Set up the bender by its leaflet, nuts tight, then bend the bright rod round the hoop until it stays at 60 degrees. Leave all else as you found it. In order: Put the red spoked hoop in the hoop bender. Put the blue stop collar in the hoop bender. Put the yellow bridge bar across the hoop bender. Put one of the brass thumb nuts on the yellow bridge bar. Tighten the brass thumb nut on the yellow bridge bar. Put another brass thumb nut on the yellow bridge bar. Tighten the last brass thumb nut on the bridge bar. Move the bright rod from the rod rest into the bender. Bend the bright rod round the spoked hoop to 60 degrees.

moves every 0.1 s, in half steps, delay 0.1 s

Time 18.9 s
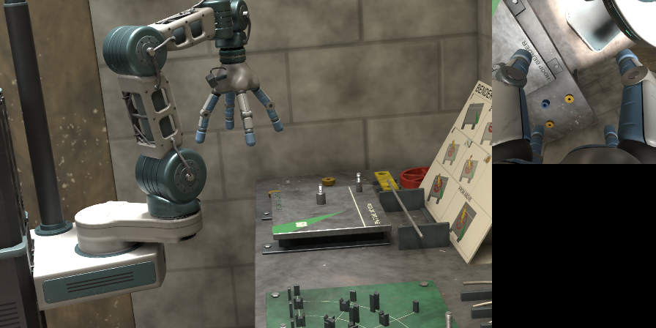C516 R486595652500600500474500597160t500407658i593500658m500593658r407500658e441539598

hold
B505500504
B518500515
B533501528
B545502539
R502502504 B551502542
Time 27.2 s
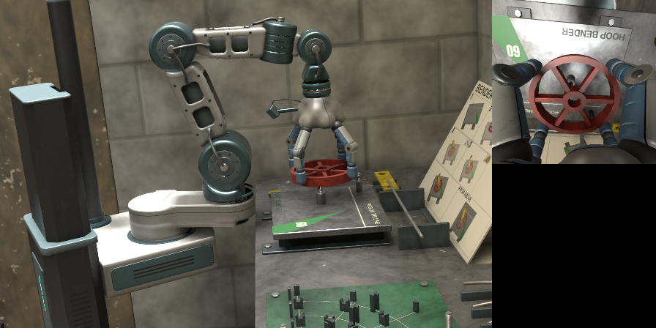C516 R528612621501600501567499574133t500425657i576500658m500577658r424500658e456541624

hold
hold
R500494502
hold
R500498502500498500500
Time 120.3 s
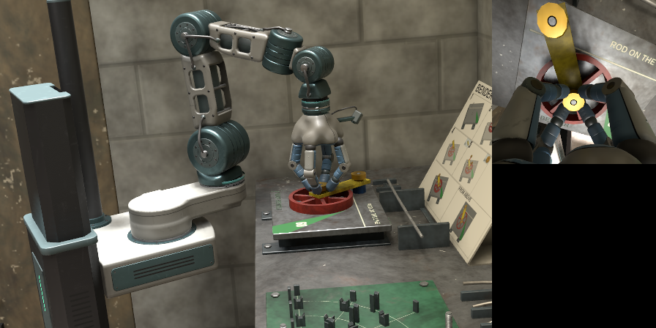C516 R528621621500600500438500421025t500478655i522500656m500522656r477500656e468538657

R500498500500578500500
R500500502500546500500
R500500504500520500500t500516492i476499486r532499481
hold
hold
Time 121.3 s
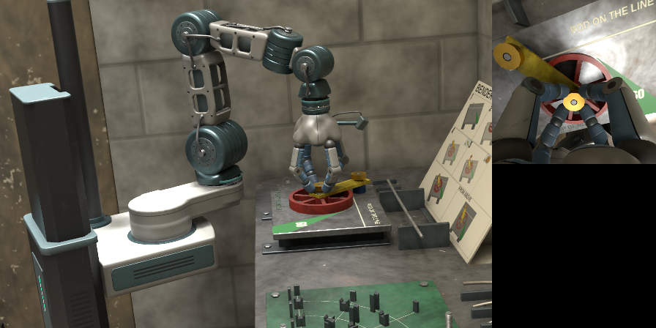C516 R528621621500600500410500457031t500476656i524500656m500526657r475500657e468538657

Rt500492501i507500501m500507500r493500500
Ri507500501
hold
R500498500t500498501
R500484500
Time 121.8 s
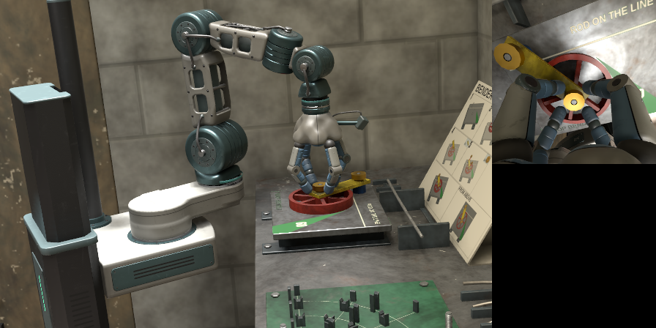C516 R528621621500600500410500457045t500468657i532500657m500532657r468500657e468538657

R504468500500494500500t500504501i496500501m500495501r504500501
R518464493500474500500t500504500m500491500
R538472485500450500500t500505500m500496500r504500500
R559492476500426500500t500505500i495500500m500495500r506500500
R573510472500406500500i495500500m500497500
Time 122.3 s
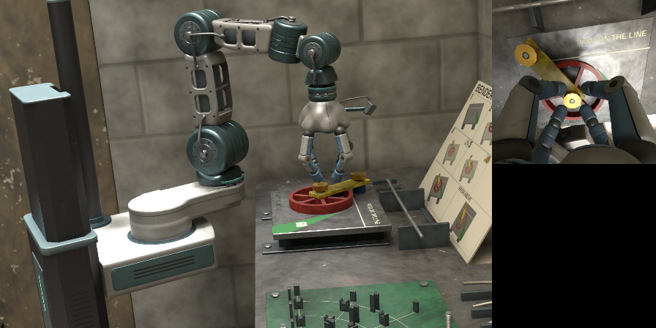C516 R535614618500600500429500429034t500473657i528500658m500526657r472500658e473538653

R581520470500396500500t500502499i495500498m500495499r505500498
R581522470500394498500t500509496i484500494m500485494r515500494
R581522470500394498500t500503499i494500498m500495498r506500498
R579520470500394498500t500507498i489500496m500490496r511500496
R577520470500398498500t500496502i507500503m500507503r493500503
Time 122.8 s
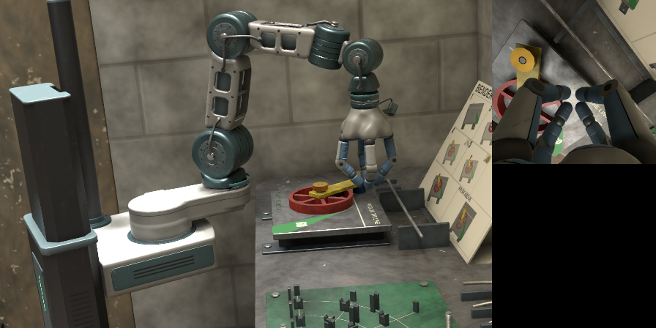C516 R557620610499600500517500401017t500480655i516500654m500516654r484500654e492540639

R571518472500406498500
R553514478500428498500
R536510487500450498500t500498501
R518504493500474498500m500502501
hold
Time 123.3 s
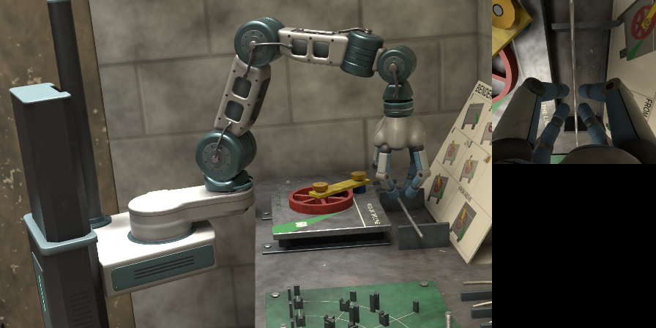C516 R569623605500600500568500427028t500476657i523500657m500523657r477500657e503543631

hold
hold
hold
R498514500
R496528500500498502500
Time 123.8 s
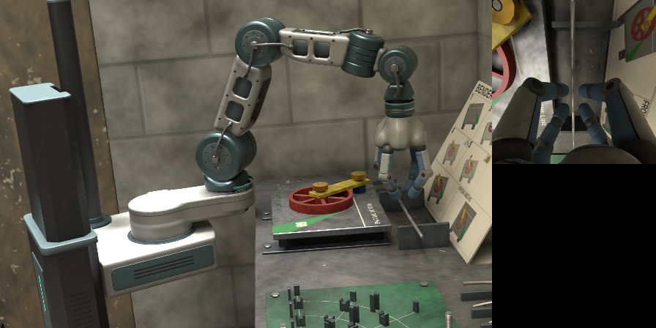C516 R569623605500600500569500427028t500476657i523500657m500523657r477500657e503543631

R498536500
R500532500
R500520500
hold
R498500500
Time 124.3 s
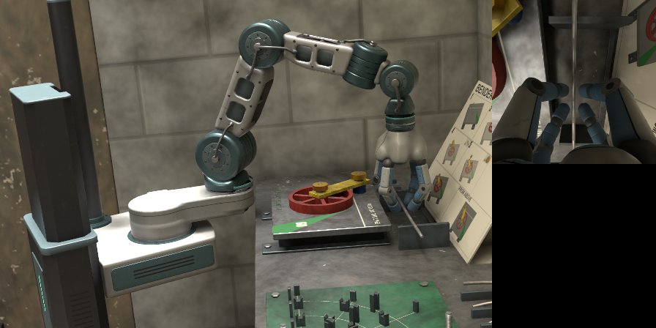C516 R569630605499600500569500428028t500476657i523500657m500523657r477500657e505544631

Rt500504500i496500500m500495500r504500500
hold
Rt500505500i495500500m500495500r504500500
Rt500505500i495500500m500495500r504500500
Rt500505500i495500500m500495500r504500500
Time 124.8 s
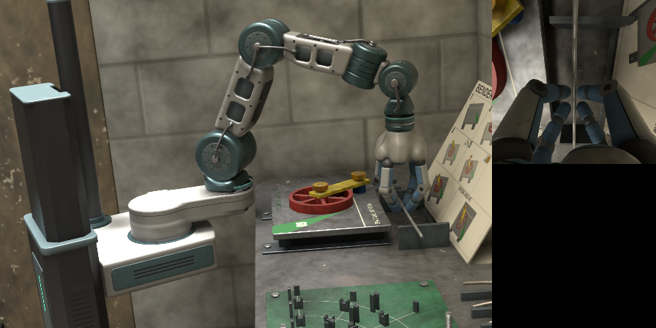C516 R569630605499600500569500428018t500481657i518500657m500518658r481500657e505544631

Rt500505500i495500500m500495500r504500500
Rt500505500i495500500m500495500r504500500
Rt500499500i501500500m500500499r502500501
Rt500503498i495500497m500494497r504500498
Rt500506496i490500494m500490494r508500495
hold
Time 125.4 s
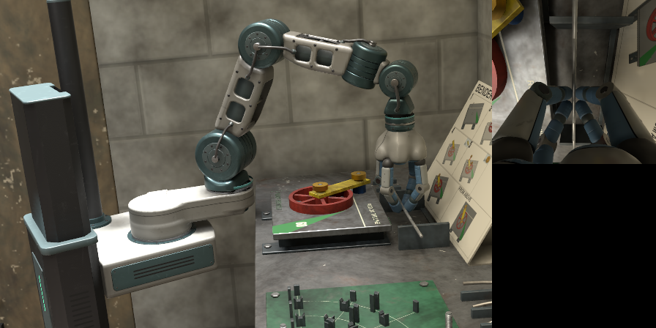C516 R569630605499600500569500428012t500484658i515500657m500515658r484500658e505544631

Ri491500496r508500496
hold
hold
R500488496500500498500
R498476488
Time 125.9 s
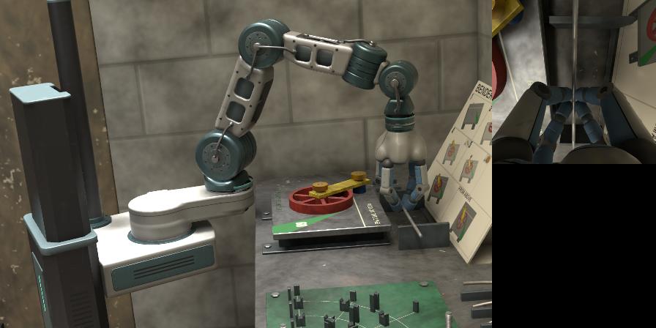C516 R569630605500600500569500428010t500485657i514500657m500514657r485500657e504544631

R493478466500498498500
R490490444500496500500
R486496426500496500500
R482500418500496500500
R476500419500494500500
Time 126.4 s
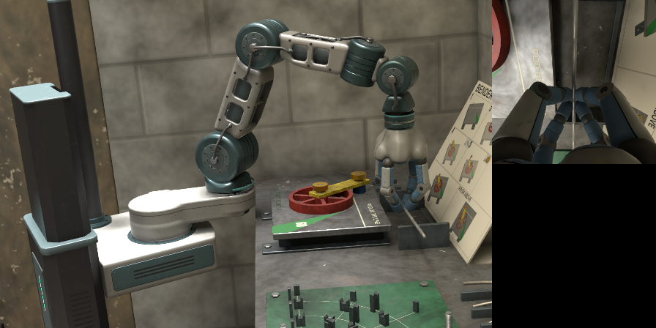C516 R565627590501600500571500430010t500485657i514500657m500514657r485500657e504544624

R470502425500492500500
R458502441500490500500
R453504457500488500500
R457504475500488500500
R468502485498492500500
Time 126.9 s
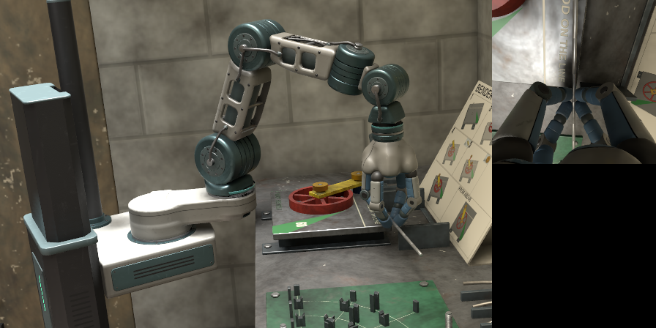C516 R556628577501600501577500436010t500485657i514500657m500514657r485500657e500543618

R480500495
R492500500500498502500
hold
R502500500
R500498502
